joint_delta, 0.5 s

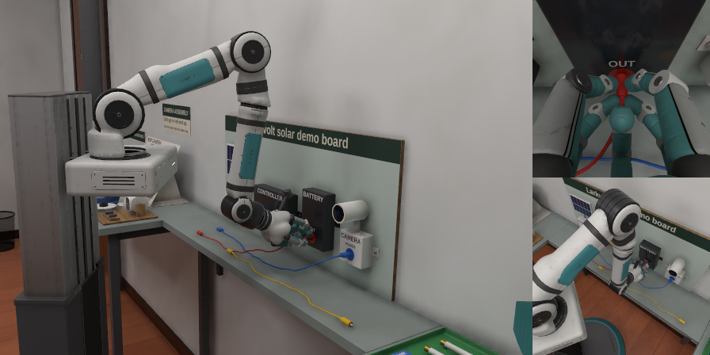R joints -16 59 131 -14 -71 142, 529 199 102, 75 46 -48, -2 -70 -71, 18, tips 0 -20 146, 19 -6 147, 4 9 142, 13 -17 93, -8 -1 142. Torso joints 871. Base. Camera 416 -1256 567, 0 98 -19, 100 0 1

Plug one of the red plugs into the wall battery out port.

R504508500497484496498t500500500i500500500m492486490r500500500l515504490 B500500500
